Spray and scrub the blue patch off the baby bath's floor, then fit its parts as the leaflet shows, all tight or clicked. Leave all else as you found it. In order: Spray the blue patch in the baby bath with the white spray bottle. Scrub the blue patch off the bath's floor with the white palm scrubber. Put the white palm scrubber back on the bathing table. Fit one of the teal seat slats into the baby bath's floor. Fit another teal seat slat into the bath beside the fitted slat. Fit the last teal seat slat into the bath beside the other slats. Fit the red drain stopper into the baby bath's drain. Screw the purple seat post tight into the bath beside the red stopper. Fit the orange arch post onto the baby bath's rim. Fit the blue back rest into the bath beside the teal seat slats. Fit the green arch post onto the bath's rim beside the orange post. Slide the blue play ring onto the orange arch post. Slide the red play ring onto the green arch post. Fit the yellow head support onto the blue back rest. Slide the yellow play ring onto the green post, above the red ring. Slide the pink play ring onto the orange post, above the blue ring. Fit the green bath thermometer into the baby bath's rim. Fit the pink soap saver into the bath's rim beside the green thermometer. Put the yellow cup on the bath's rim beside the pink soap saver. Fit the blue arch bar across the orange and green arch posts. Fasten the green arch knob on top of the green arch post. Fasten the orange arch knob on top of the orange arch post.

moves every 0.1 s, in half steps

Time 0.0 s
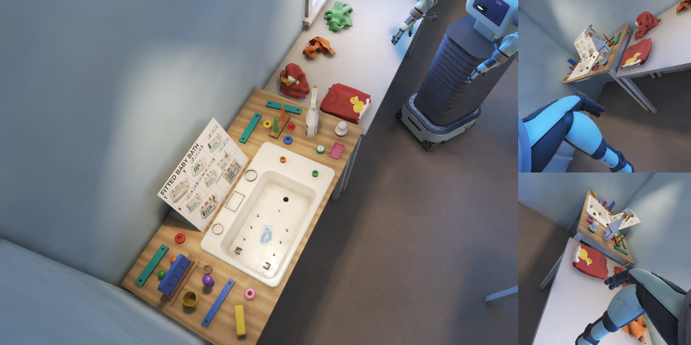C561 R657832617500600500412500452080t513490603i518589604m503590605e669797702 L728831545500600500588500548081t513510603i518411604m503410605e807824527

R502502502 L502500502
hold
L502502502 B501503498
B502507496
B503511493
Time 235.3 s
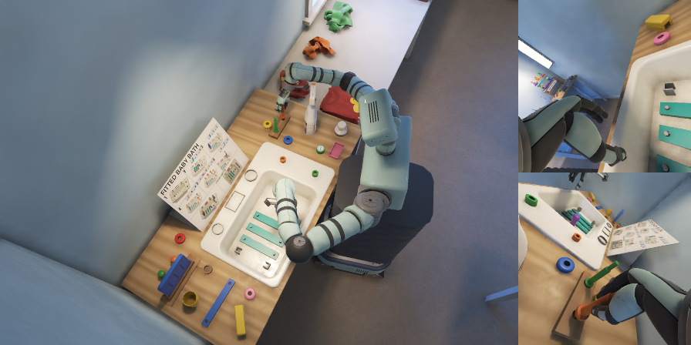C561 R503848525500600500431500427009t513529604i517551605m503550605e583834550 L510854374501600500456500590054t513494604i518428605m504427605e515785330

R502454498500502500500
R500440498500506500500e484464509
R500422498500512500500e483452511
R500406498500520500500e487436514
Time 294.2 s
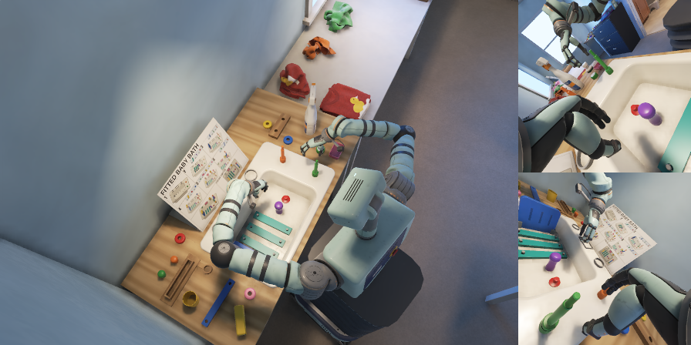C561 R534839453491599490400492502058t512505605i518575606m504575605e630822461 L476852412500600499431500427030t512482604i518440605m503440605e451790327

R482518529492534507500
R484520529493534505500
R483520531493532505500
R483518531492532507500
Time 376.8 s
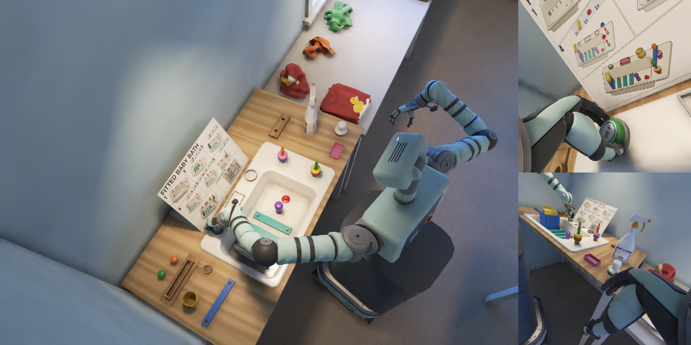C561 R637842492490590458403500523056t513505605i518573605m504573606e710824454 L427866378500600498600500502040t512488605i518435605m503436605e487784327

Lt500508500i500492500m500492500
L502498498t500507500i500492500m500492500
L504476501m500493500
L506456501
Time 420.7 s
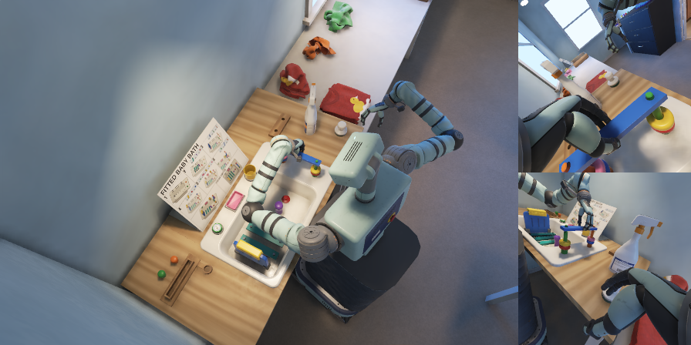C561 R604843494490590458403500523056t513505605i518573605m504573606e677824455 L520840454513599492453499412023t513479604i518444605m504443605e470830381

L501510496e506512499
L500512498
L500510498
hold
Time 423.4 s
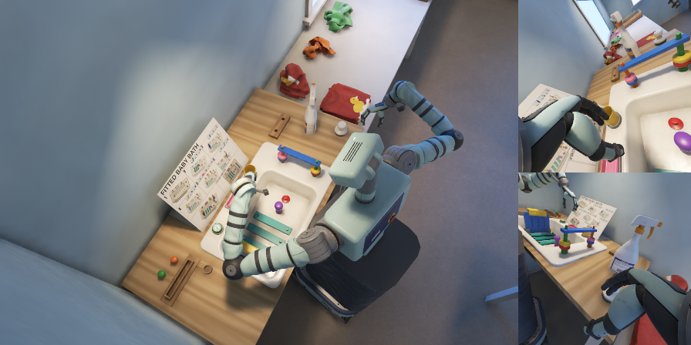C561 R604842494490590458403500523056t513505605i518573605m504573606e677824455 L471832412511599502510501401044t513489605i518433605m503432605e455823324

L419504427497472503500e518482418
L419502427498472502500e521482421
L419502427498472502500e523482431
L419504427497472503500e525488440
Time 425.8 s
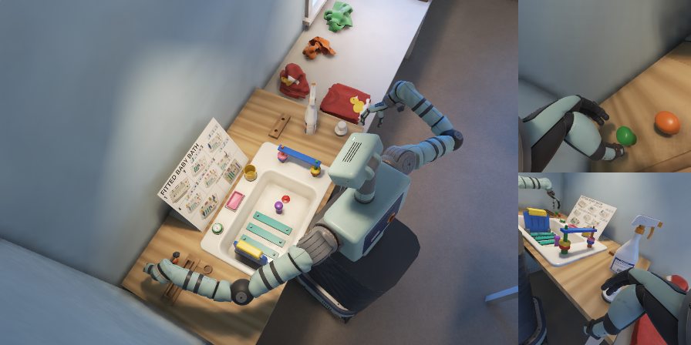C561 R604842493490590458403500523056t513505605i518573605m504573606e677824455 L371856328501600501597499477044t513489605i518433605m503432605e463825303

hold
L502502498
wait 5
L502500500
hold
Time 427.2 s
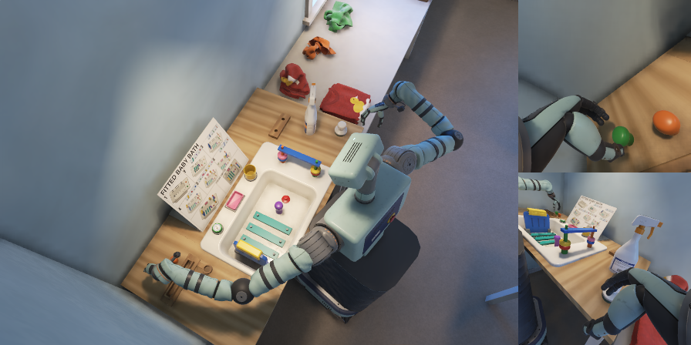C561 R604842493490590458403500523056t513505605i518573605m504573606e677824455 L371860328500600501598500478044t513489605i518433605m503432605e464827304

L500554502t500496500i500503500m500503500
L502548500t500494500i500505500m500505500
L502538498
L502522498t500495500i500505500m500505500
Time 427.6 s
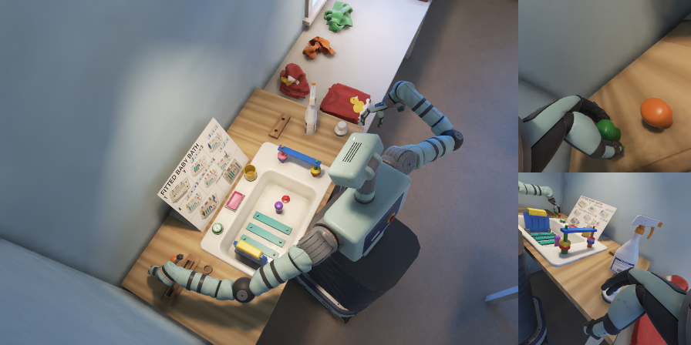C561 R604842493490590458403500523056t513505605i518573605m504573606e677824455 L371871329500600501597500478036t513484605i518437605m503436605e464831306

Lt500495500i500505500m500505500
Li500505500m500505500
Lt500495500i500505500m500505500
Lt500495500i500505500m500505500
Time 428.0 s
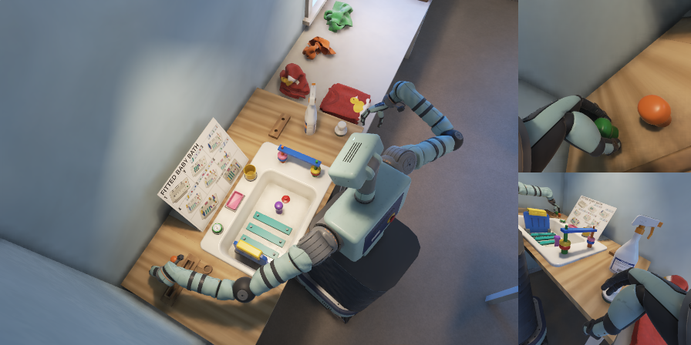C561 R604842493490590458403500523056t513505605i518573605m504573606e677824455 L371871329500600501597500478026t513480605i518441605m503441605e464832306

Lt500495500i500505500m500505500
Lt500495500i500505500m500505500
Lt500500499i500505500m500503500
Lt500495498i500502499m500501499
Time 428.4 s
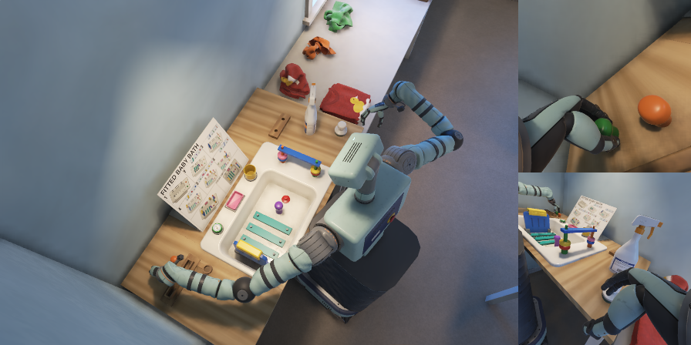C561 R604842493490590458403500523056t513505605i518573605m504573606e677824455 L371871329500600501597500478018t513477605i518446606m503446606e464832306

Lt500489497i500505498m500502499
Lt501482495i499508497m500504498
Lt501483495i499509497m500505498
R500498498 L502498500i499510497m500506498
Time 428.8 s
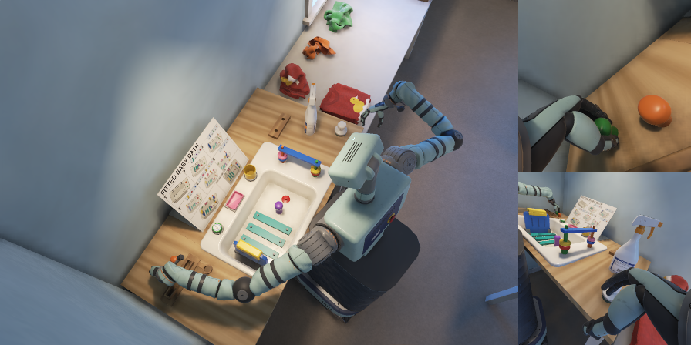C561 R604842493490590458403500523056t513505605i518573605m504573606e677824455 L371871329500600501598500478016t513474604i518447605m503446605e464832306

R497480495506494499500 L507476504500504500500
R491460492513486499500 L518452510500506500500
R483448486517480497500 L540442525500514500500
R470444477519476498500 L559440541500520500500
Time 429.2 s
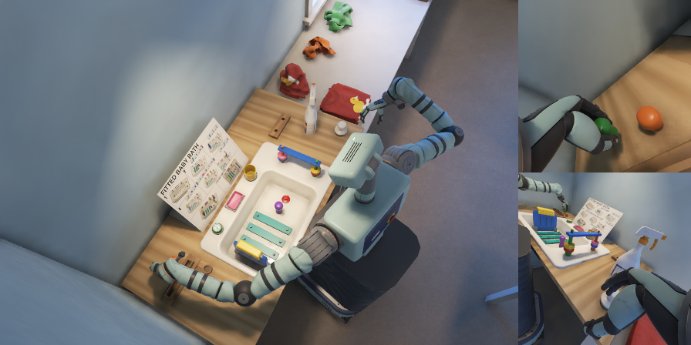C561 R602836492494593463401500516056t513505605i518573605m504573606e677819459 L374864331500600501597500474016t513474604i517447605m503446605e466829301

R458454468520474500500 L570442548500524500500e518490465
R447470462520474500500 L572442548500526498500
R438486456522474503500 L573442550500526498500
R430500452522474503500 L573442550500526498500
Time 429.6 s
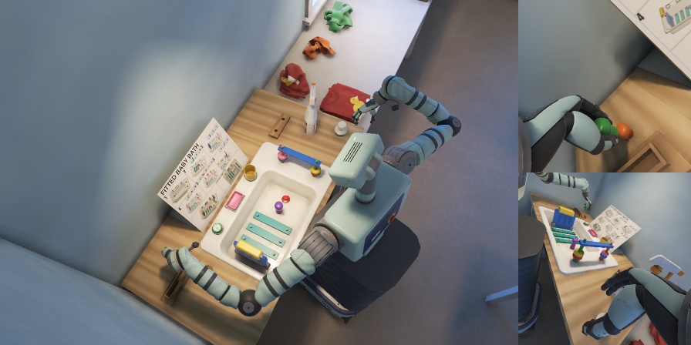C561 R590827484501598481400500493056t513505605i518573605m504573606e672813467 L391849343499600500589500455016t513474604i517447605m503446605e470826293

R436518456522474503500 L571440550502526498500
R449534462520476504500 L571442550502526498500
R465544474517478506500 L573442548500526498500e498470491
R479546483515482505500 L575442551500526498500
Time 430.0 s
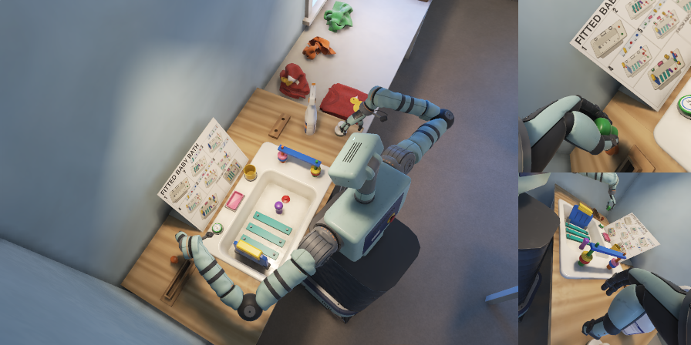C561 R578833477502600496403501475056t513505605i518573605m504573606e667812473 L406836354499600500579500438016t513474604i517447605m503446605e471820290

R491530492507490504500 L577448553500528498500
L580456554500528498500
L582466556502526498500
R502502498 L584474559502526498500e487476512
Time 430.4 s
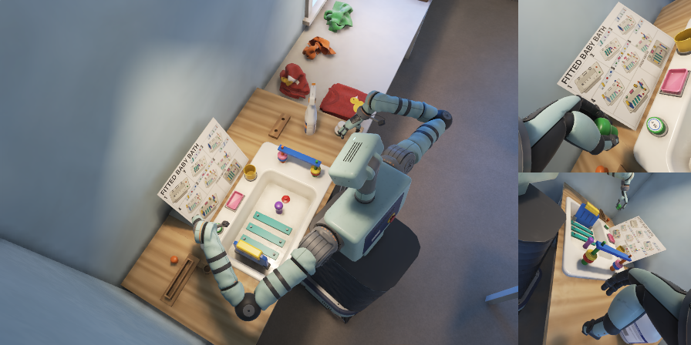C561 R576836476500600500404500470056t513505605i518573605m504573606e667814474 L424826366499600500565500424016t513474604i517447605m503446605e470812289

L585482559500528498500e484480517
L585490559500528498500t500485495m501507497
L585494559502526498500
L585498559502526498500e480480526
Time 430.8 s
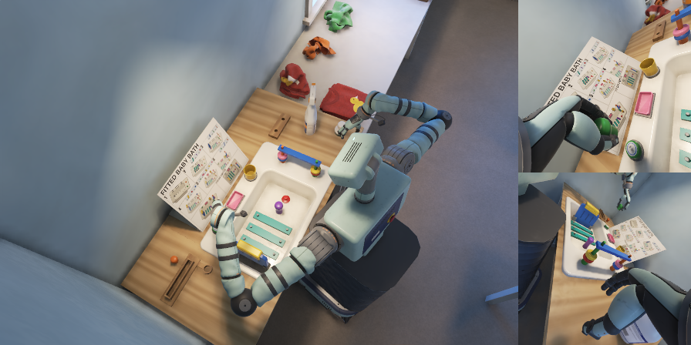C561 R576837476500600500404500470056t513505605i518573605m504573606e667814474 L442823380499600499548500412015t513474604i517447605m503446605e467807292

L587500560502526498500e476484536
Re498506502 L587500562502526498500e470490547
L587500562502526498500e465500558
L587502562500526498500e462508572
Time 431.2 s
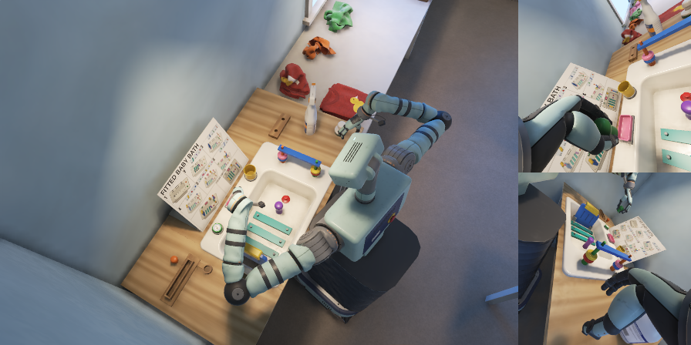C561 R577837476500600500404500471056t513505605i518573605m504573606e666815474 L461823393499600499530500405015t513474604i517447605m503446605e460806302

L587500562500526498500e462510580
L587502562502526498500e467512589
L587504560502526498500e471514596
L587504560502526498500e478514604
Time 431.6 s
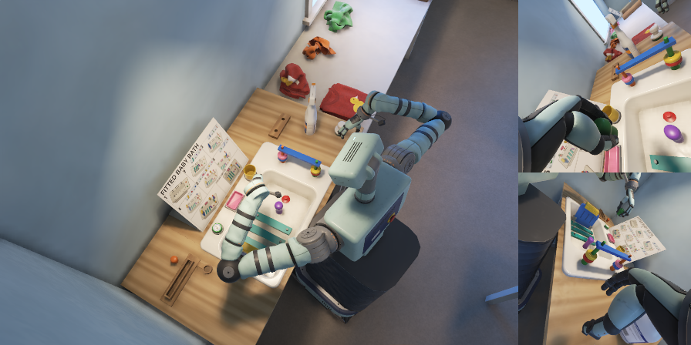C561 R577837476500600500404500470056t513505605i518573605m504573606e666815474 L480824406500600499511499401015t513474604i517447605m503446605e453808322

L589506562502526498500e484514611
L589510562500526498500e494512615
L587512562500526498500e504514613
L587514560502526498500e513516609
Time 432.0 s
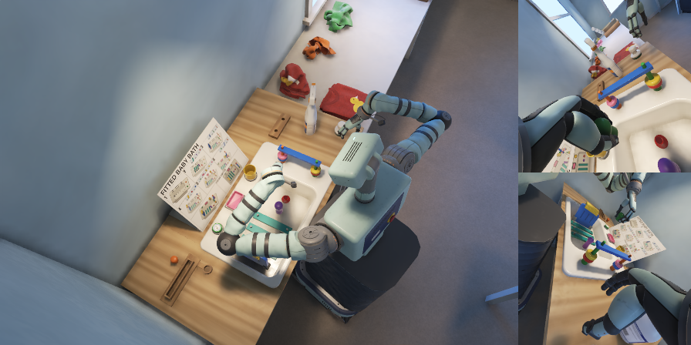C561 R577837476500600500404500471056t513505605i518573605m504573606e666815473 L497825418500600499494499400015t513474604i517447605m503446605e452811346

L587516560502526500500e522518609
L585518559502526500500e531520605
L585516559502526498500e539520596
L588518558502526498500e545520594
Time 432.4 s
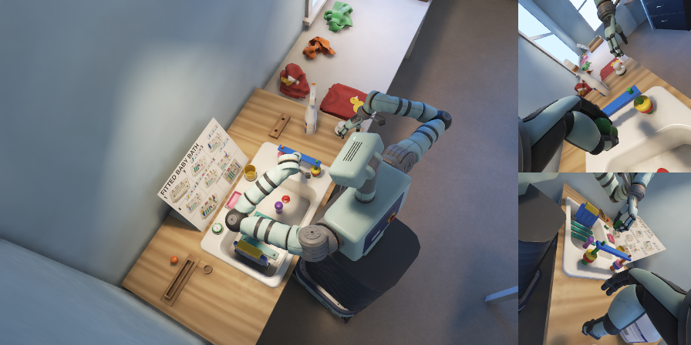C561 R577837476500600500404500470056t513505605i518573605m504573606e666815473 L518829434500600499472499404015t513474604i517447605m503446605e458815369

L586518557502526498500e551520589
L582518556502524498500e555520579
L568514547502520500500e550516562
L551510531502516500500
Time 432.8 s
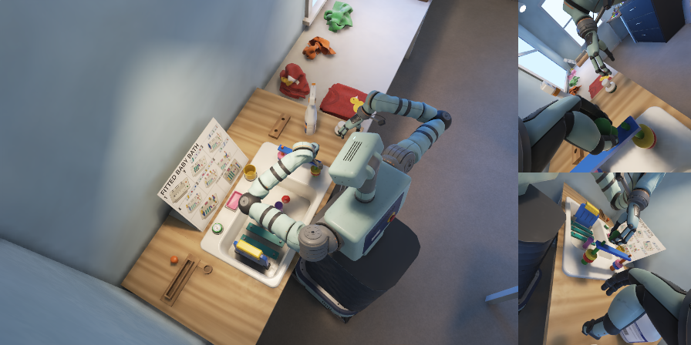C561 R577837476500600500404500471056t513505605i518573605m504573606e666815473 L534832445500600499457499410015t513474604i517447605m503446605e469818386

L530506515
L509502504502502498500
hold
hold
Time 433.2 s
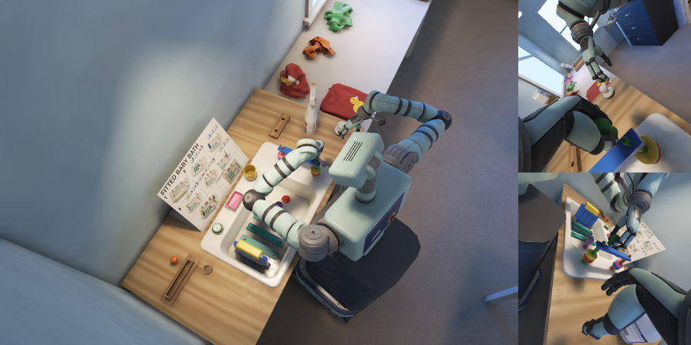C561 R577837476500600500404500470056t513505605i518573605m504573606e666815474 L539833448500600500453500412015t513474604i517447605m503446605e472819389

hold
hold
L501502496
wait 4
L501500496
hold
hold
hold
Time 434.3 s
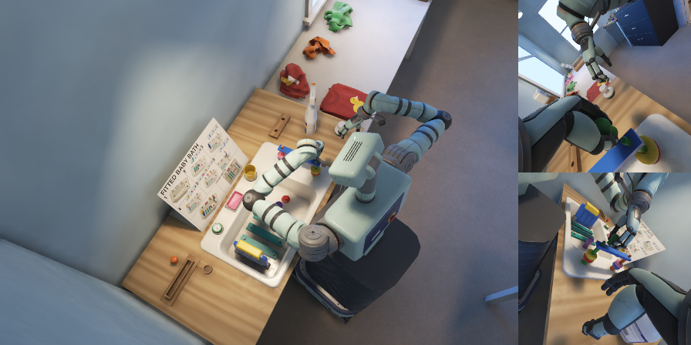C561 R577837476500600500404500470056t513505605i518573605m504573606e666815473 L539833448500600500453500412015t513474604i517447605m503446605e472819389

L500502492
L501504488
L501504486502500500500
L499502485t501486496
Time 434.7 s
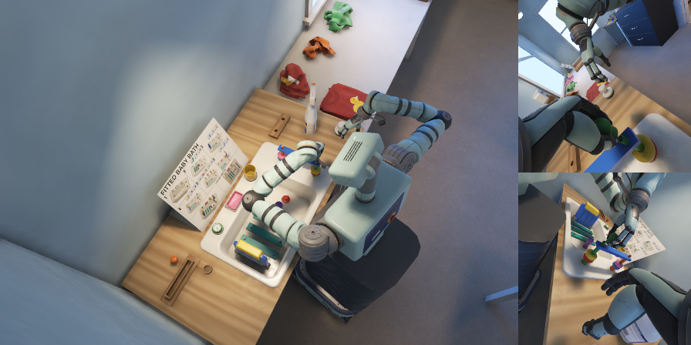C561 R577837476500600500404500470056t513505605i518573605m504573606e666815473 L539833447500600500453500412015t513474604i517447605m503446605e471820388

L499502485502500502500
L501502486
L501502486502500500500
L501504488
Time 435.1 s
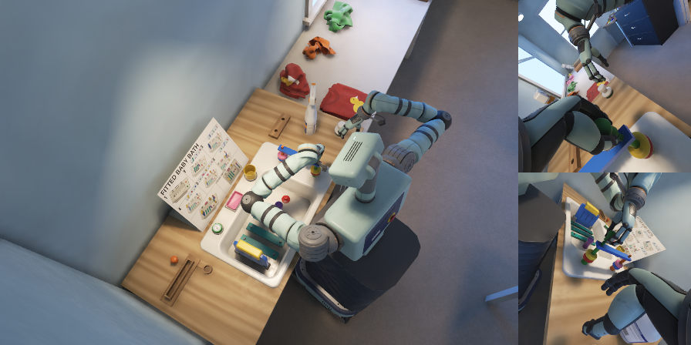C561 R577837476500600500404500470056t513505605i518573605m504573606e666815473 L539834444499600501453501412016t513475604i517447605m503446605e470820387

L500504492
L499506496
L501508496
L501510496
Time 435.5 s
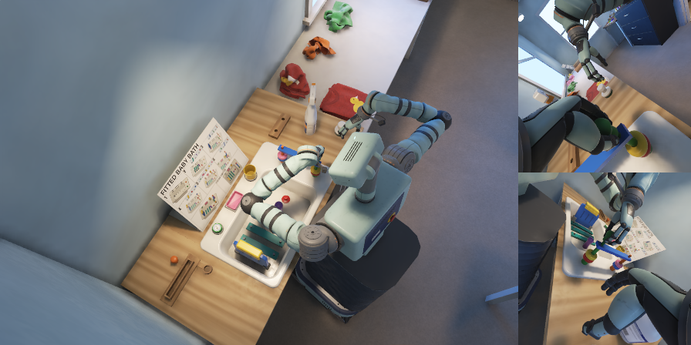C561 R577837476500600500404500470056t513505605i518573605m504573606e666815473 L539835443499600502453501412016t513475604i517447605m503446605e470821386

L500510498
L500510498
L501514496
L500500498
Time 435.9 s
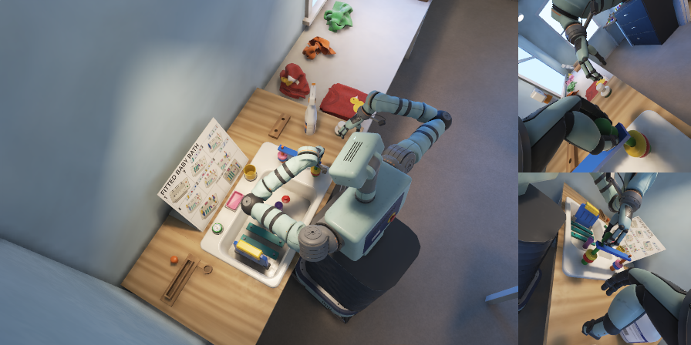C561 R577837476500600500404500471056t513505605i518573605m504573606e666815473 L539837443499600502453501412016t513475604i517447605m503446605e470822385

L499492496
L499498496
hold
hold
